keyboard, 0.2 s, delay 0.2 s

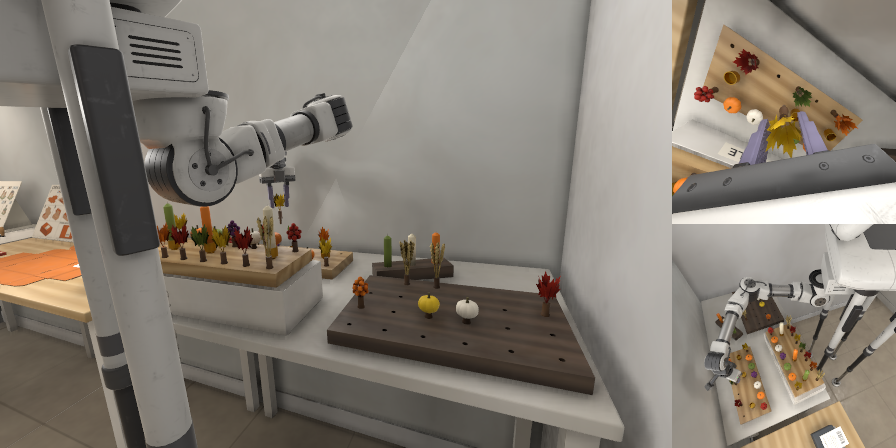R -199 184 1109, 0 100 -1, 93 1 37, 39. Base. Camera 382, -1 23 97, 100 5 0

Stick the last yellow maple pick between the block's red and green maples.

> a3 f27 w5 x7
